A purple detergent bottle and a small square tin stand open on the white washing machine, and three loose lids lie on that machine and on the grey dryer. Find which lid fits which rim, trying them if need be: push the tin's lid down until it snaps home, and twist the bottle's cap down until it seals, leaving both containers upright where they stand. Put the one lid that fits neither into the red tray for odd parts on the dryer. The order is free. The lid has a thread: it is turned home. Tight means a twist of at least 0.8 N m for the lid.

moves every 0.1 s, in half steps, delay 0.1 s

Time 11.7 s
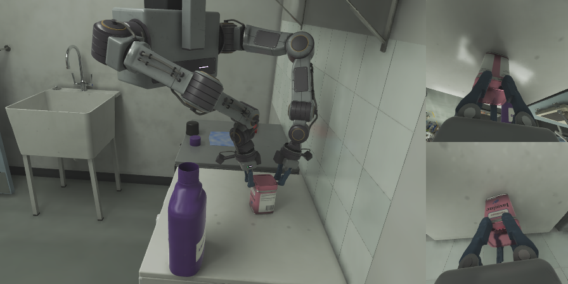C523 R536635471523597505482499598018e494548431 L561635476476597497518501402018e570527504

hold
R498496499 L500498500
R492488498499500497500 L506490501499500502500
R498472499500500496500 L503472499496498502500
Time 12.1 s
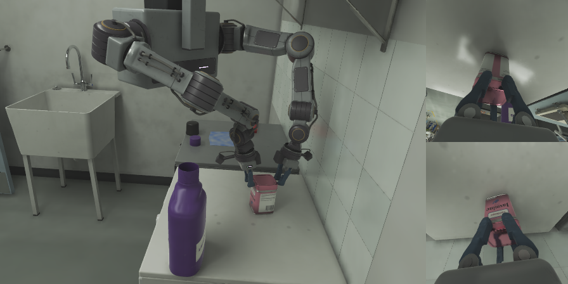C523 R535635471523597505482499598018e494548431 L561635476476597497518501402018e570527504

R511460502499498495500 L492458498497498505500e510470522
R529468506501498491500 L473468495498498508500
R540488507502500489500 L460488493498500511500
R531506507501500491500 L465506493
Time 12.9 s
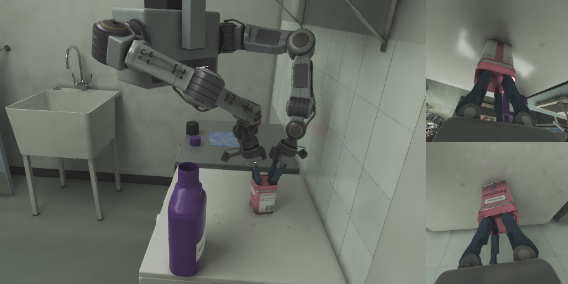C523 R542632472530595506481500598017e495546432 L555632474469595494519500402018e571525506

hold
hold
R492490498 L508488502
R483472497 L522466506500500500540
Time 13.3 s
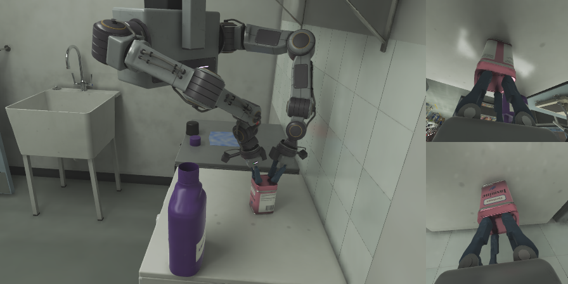C523 R541632472530595506481500598017e495546431 L555631475469595494519500402018e571525507

R465450493 L544442516501496498540
R448442486e490472446 L557436533500486496540
R430450468500500504500e481474433 L529458566501466494540
R421462449499500506500e470478425 L487488594502444492540
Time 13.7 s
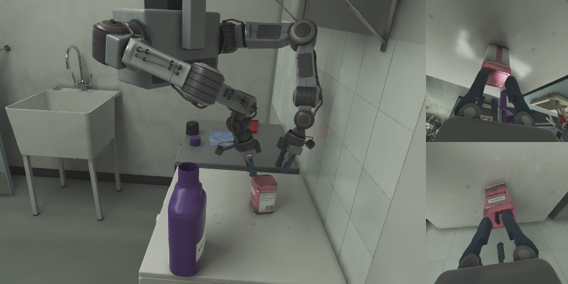C523 R535623470531595506481500598018e494542425 L562622478471596493524500403034e573518511

R421478433497500510500 L455510613506432490533
R426492424498500511500 L441518616508426491500e508516613
R443500432498500511500 L439520615508426491500e500524611
R457502447499500509500 L437520616510426492500e491532611
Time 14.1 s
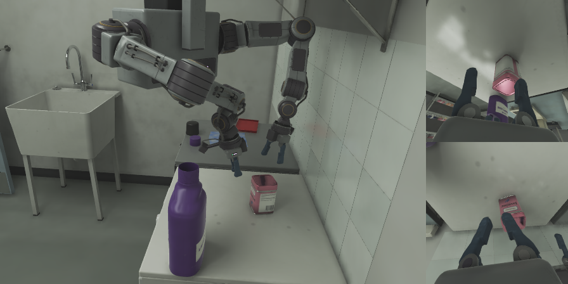C523 R520620457525597505481500598018e486537409 L554624501483597485566500425072e575518536

R475502471 L437520619511426493500e481536612
R489500487 L438520617511426493500
L440520618513426494500
L441520621515428495500
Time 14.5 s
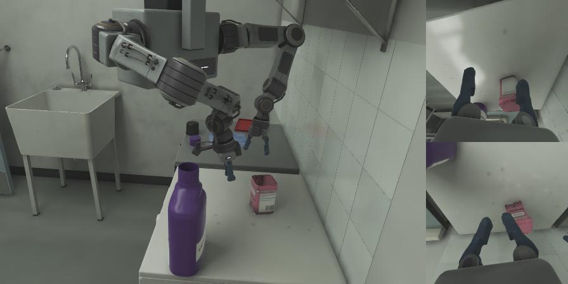C523 R517620454523597505481500598018e484537406 L543628522495599487593500463071e570524556

L439520620514428496500
L436520618513428498500
L434518617513428501500
L438518614513430501500
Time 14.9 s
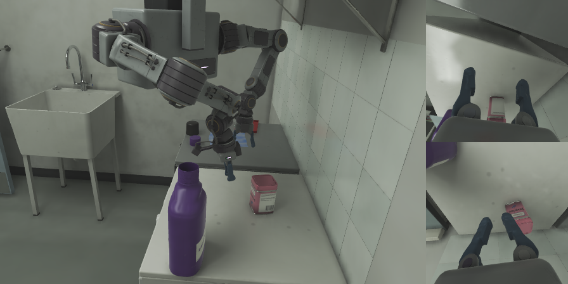C523 R517620454523597505481500598018e484537406 L533631540500600493600500502071e561527571

L449514600512440503500
L460512576508454502500
L479506543504474500500
hold
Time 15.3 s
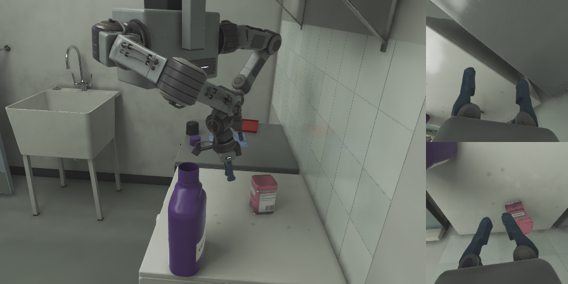C523 R517620454523597505481500598018e484537406 L524633558500600499593500538071e556529577

hold
L500500500
hold
B499501500
B496504504
B488511512
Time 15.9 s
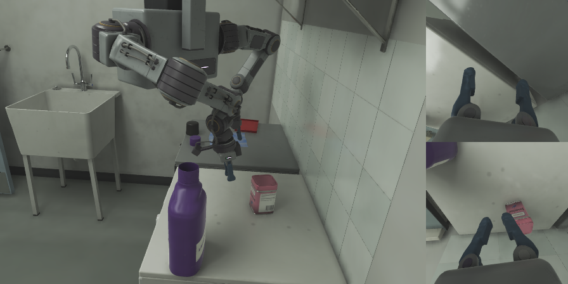C523 R517620454523597505481500598018e484537406 L523634558500600500592500539071e556529578

B479518521
B471526529
B464532536
B458536542
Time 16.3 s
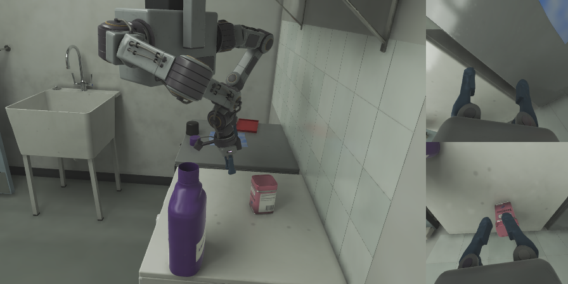C523 R518620470522597506475500597018e490537424 L517634575500600500589500545071e546529601

B453539546
B450542548
B450543549
B450542549
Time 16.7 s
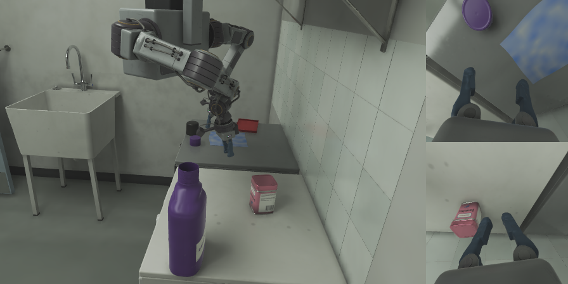C523 R517620505521597509461500592018e495537456 L502633609500600500582500557071e526529639

B452540547
B456537543
B462532538
B469527532
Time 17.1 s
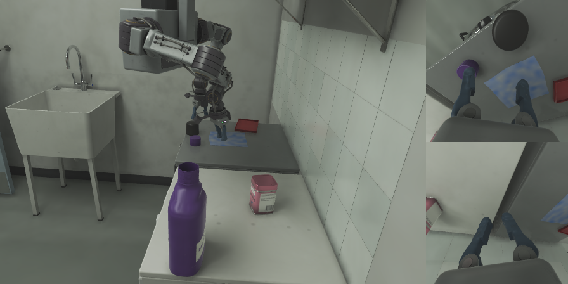C523 R511620538520597512449500586018e496537485 L481633639500600500574500568071e503529671

B476521525
B484514516
B493506507
hold
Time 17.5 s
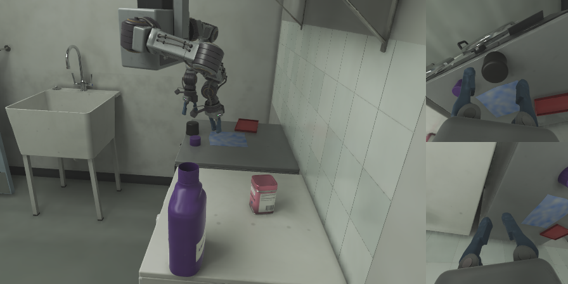C523 R507620553519597513444500583018e496537496 L471633652500600500569500572071e493529682

hold
hold
hold
hold
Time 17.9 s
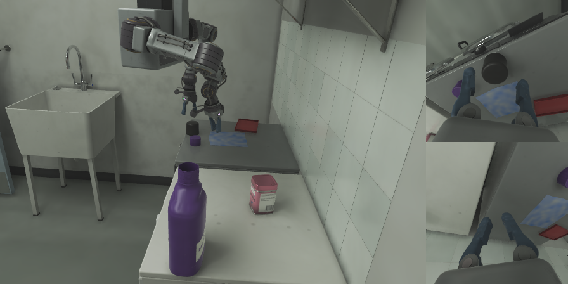C523 R507620553519597513443500582018e496537496 L471633651500600500569500572071e492529682

L513520489
L526542480
L529554475
L523554481
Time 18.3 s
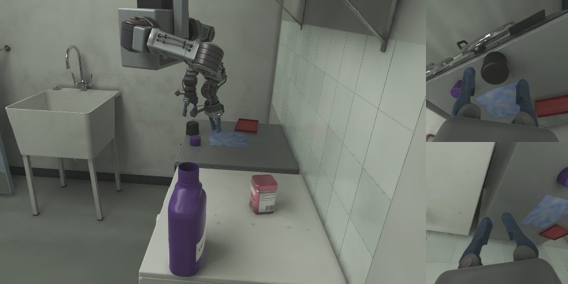C523 R507620553519597513443500582018e496537496 L473638649500600500569500572071e482534684

L514548488
L506542494
L502526497
hold
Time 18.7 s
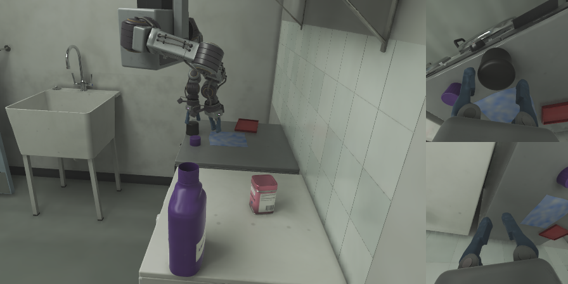C523 R507620553519597513443500582018e496537496 L476646647500600500569500572071e473540684

L500502500
hold
L500500500500500500492
L500500500
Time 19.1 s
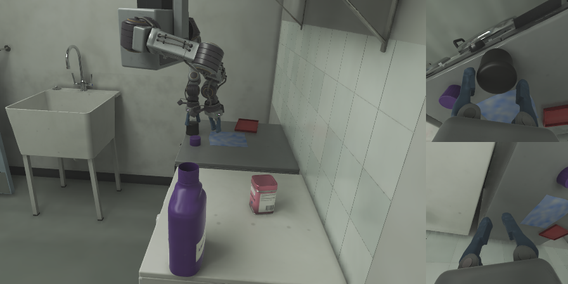C523 R507620553519597513443500582018e496537496 L476647647500600500569500572071e472542684

hold
hold
L500500500500500500494
hold
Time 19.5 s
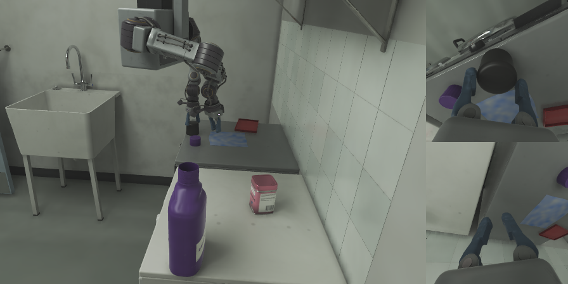C523 R507620553519597513443500582018e496537496 L476647647500600500569500572067e472542684

L500492500
L499474502
L499462502
L500458500
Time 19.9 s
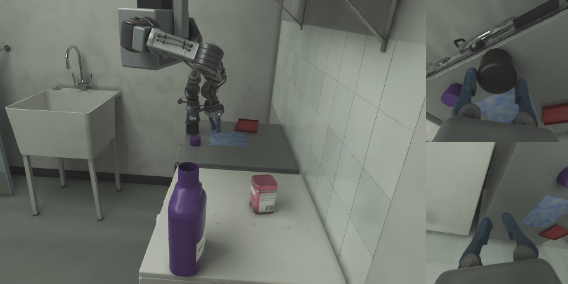C523 R507620553519597514443500582018e496537496 L476644648500600500569500572067e476538684

L501466498
hold
hold
hold
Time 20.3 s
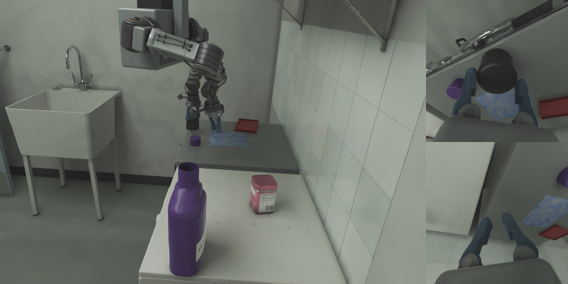C523 R507620553519597513443500582018e496537496 L476639647500600500569500572066e481534684

hold
L524494510
L551488520
L583482532
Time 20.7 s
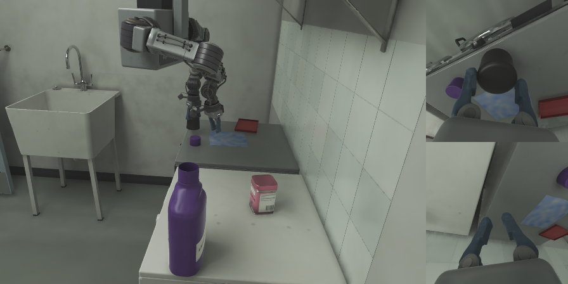C523 R507620553519597513443500582018e496537496 L479639649500600500569500572066e486532683

L602478539
L614476543
L619476546e582440451
L620482549e548456466
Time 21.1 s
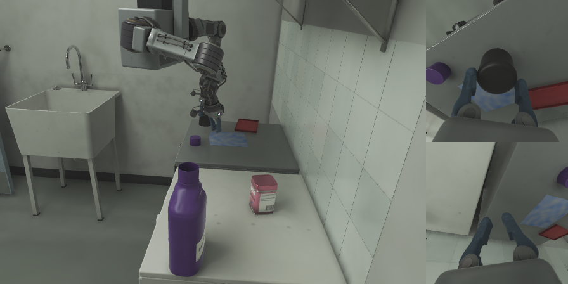C523 R507620553519597513443500582018e496537496 L496635655500600500569500572066e503524677

L620486549e531470474
L620494549e523488481
L619500546
L618508548
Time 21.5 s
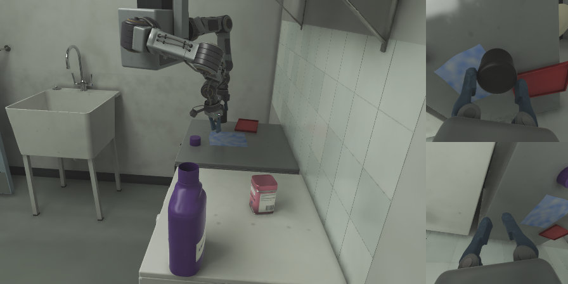C523 R507620553519597513443500582018e496537496 L520633665500600500569500572066e512518671

L618514548
L621520547
L617524545
L607524542
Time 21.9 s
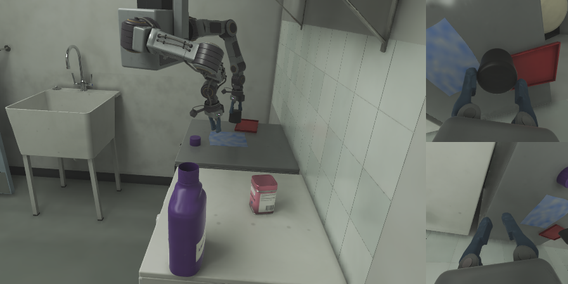C523 R507620553519597513443500582018e496537496 L542636674499600500569501572066e519525664

L593526536
L564530526
L536536514
L512540507
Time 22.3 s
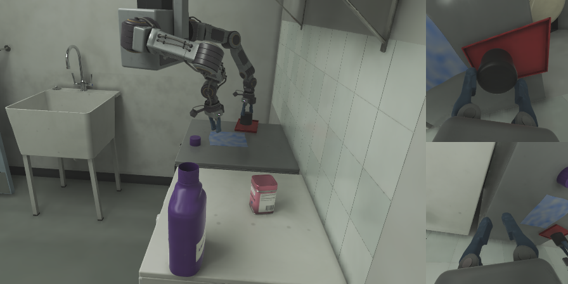C523 R507620553519597513443500582018e496537496 L555642678499600499569501573066e522538658

L502538504
L499526502
L500512500500500500510
L500504500500500500500
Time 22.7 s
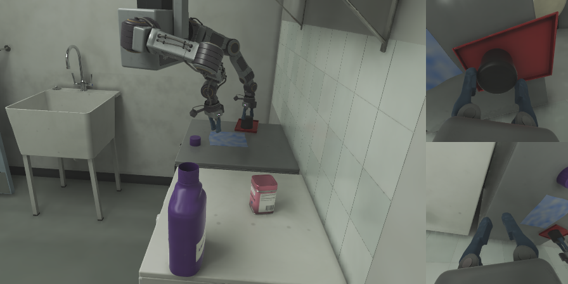C523 R507620553519597514443500582018e496537496 L555646679500600500569500572066e521544656

hold
hold
hold
hold
L500474500
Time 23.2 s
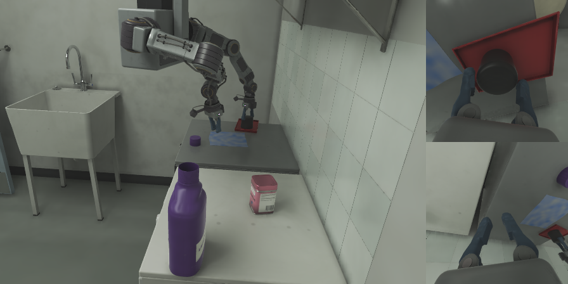C523 R507620553519597513443500582018e496537496 L555647679500600500569500572072e521545656

L497448498500498500500
L481434482500486500500
L456440460500474500500
L430458434499460502500
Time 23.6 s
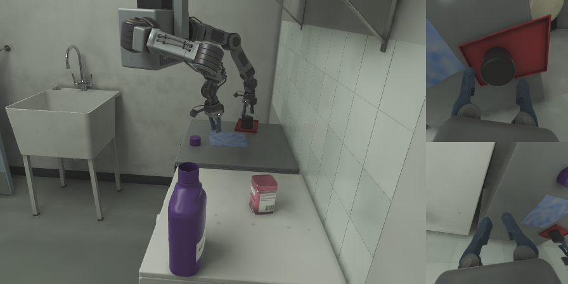C523 R507620553519597514443500582018e496537496 L554638677501600500566499576072e522530660

L413474419499452502500e467438545
Re500498500 L405484409499446502500e461462542
L403486408499446502500e462478538
L406490408499446502500e469492528
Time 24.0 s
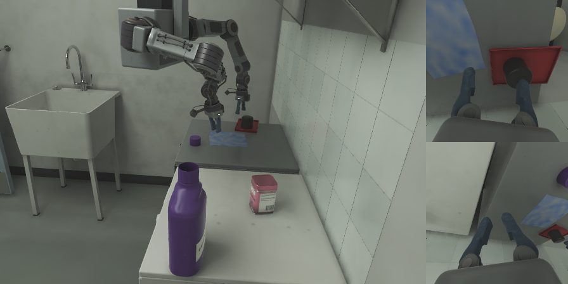C523 R507620553519597514443500582018e496537496 L539633663501600500540499592072e515521668

L405492409499444502500e475504523
L405496409499444502500
L404500411499444502500
L404508411499444502500
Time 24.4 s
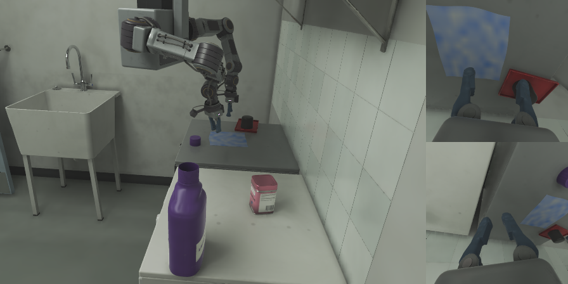C523 R507620553519597513443500582018e496537497 L522632647501600500507499600072e513523670

L406514410499444502500
L408518411499446502500
L408522411497446501500
L407526413498446499500
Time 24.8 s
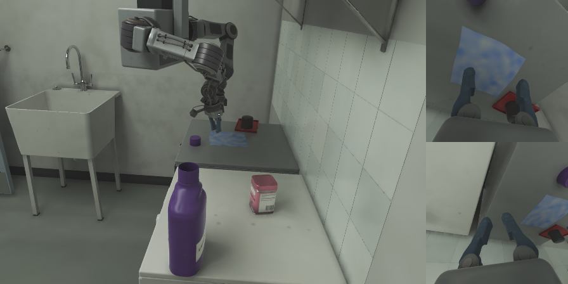C523 R507620553519597513443500582018e496537497 L507634633500600501477499597072e519528664

L407528413498444499500
L407528413499446502500e520600407
L411528415499448502500e504602410
L425524430499456502500
